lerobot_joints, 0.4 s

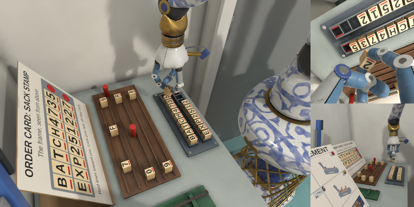R joints -17 30 -63 121 36 52 -99, 367 -207 107, -2 3 -100, 84 54 0, 29, tips 0 29 102, 17 9 147, -17 9 146. Torso joints 550. Base. Camera 627 233 568, -29 -62 -73, -91 42 1
{"j1.pos": -17.3, "j2.pos": 30.5, "j3.pos": -63.0, "j4.pos": 120.6, "j5.pos": 35.6, "j6.pos": 52.4, "j7.pos": -99.2, "grip.pos": 20, "thumb_x.pos": 0.0, "thumb_y.pos": 28.8, "thumb_z.pos": 102.4, "index_x.pos": 17.2, "index_y.pos": 9.0, "index_z.pos": 147.1, "middle_x.pos": -16.6, "middle_y.pos": 8.9, "middle_z.pos": 146.2, "t1.pos": 550.0, "forward.pos": 0.0, "left.pos": 0.0, "turn_left.pos": 0.0}

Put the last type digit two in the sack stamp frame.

{"j1.pos": -12.1, "j2.pos": 24.1, "j3.pos": -55.8, "j4.pos": 125.7, "j5.pos": 25.8, "j6.pos": 45.7, "j7.pos": -132.4, "grip.pos": 10, "thumb_x.pos": 0.0, "thumb_y.pos": 28.2, "thumb_z.pos": 101.9, "index_x.pos": 10.1, "index_y.pos": 8.1, "index_z.pos": 144.5, "middle_x.pos": -9.2, "middle_y.pos": 8.4, "middle_z.pos": 143.4, "t1.pos": 550.8, "forward.pos": 0.0, "left.pos": -0.1, "turn_left.pos": 0.0}
